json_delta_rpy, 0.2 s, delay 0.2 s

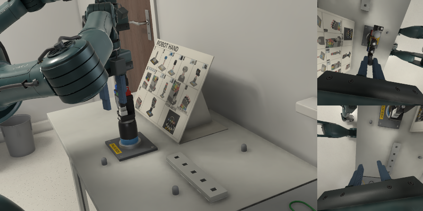R 328 -273 249, 1 1 -100, 98 20 1, 40. L 460 -35 304, 1 0 -100, -99 17 -1, 14. Base. Camera -57 -1090 567, 50 79 -36, 82 -56 -10

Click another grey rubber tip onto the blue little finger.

{"left": {"position": {"x": -0.2, "y": 0.0, "z": -13.0}, "grip": 0.09}}
